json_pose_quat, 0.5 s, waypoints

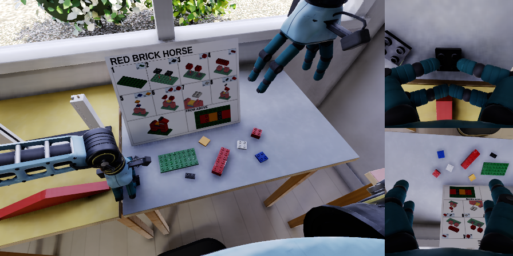R 368 -300 332, 0 0 -100, 0 100 0, 112, tips 19 -66 131, 19 66 131, -19 66 131, -19 -66 131. L 382 108 -1, 0 0 -100, -100 2 0, 20, tips 19 17 109, 19 -19 110, -19 -6 103, -19 6 103. Base. Head -17 53. Camera 124 -22 570, 57 -18 -80, -29 -96 0
{"right": {"position": [0.368, -0.300, 0.332], "rotation": [0.001, 0.000, -1.000, 0.000], "gripper": 0.112, "thumb": [0.019, -0.066, 0.131], "index": [0.019, 0.066, 0.131], "middle": [-0.019, 0.066, 0.131], "ring": [-0.019, -0.066, 0.131]}, "left": {"position": [0.382, 0.108, -0.001], "rotation": [0.001, 0.699, -0.715, 0.001], "gripper": 0.020, "thumb": [0.019, 0.017, 0.109], "index": [0.019, -0.019, 0.110], "middle": [-0.019, -0.006, 0.103], "ring": [-0.019, 0.006, 0.103]}, "base": [0.000, 0.000, 0.000], "head": [-0.297, 0.925]}

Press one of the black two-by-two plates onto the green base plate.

{"right": {"position": [0.368, -0.299, 0.332]}, "left": {"position": [0.395, 0.062, 0.028], "rotation": [0.001, 0.694, -0.720, 0.002], "gripper": 0.005, "thumb": [0.019, 0.005, 0.100], "index": [0.019, 0.001, 0.095], "middle": [-0.019, -0.001, 0.100], "ring": [-0.019, 0.002, 0.100]}}
